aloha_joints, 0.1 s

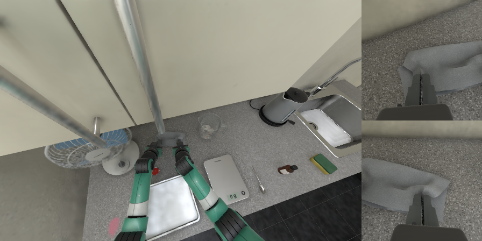R joints -21 23 70 -24 -53 34, 538 -82 38, 72 -8 -69, -11 -99 0, 2. L joints -15 32 56 9 -42 -11, 569 26 36, 67 -28 -69, -38 -93 1, 2. Torso joints 483. Base. Camera 266 -19 715, 51 -15 -85, -27 -96 0
[-0.255, 0.550, 0.977, 0.152, -0.727, -0.200, 0.02, -0.358, 0.408, 1.229, -0.418, -0.929, 0.598, 0.02, 0.483, 0.000, 0.000, 0.000]

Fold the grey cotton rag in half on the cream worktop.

[-0.260, 0.618, 0.826, 0.145, -0.723, -0.205, 0.00, -0.341, 0.462, 1.110, -0.378, -0.934, 0.585, 0.00, 0.483, 0.000, 0.000, 0.000]
